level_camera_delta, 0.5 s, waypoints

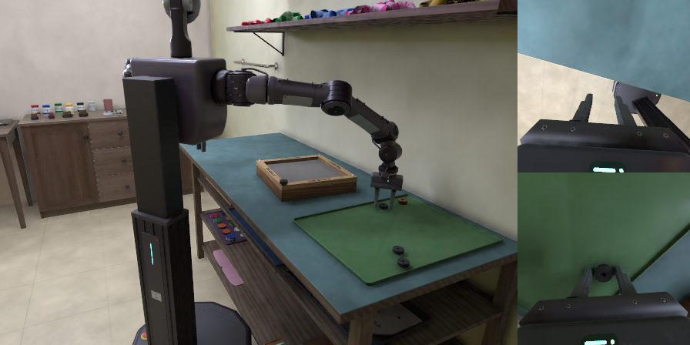R 480 586 1275, 0 100 0, -94 0 35, 43. L -283 490 1722, 0 100 0, 58 0 -81, 40. Base. Camera 608, 0 34 94, 100 0 0

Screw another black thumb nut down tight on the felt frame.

R500500500500500499460 L500500500 B500500500
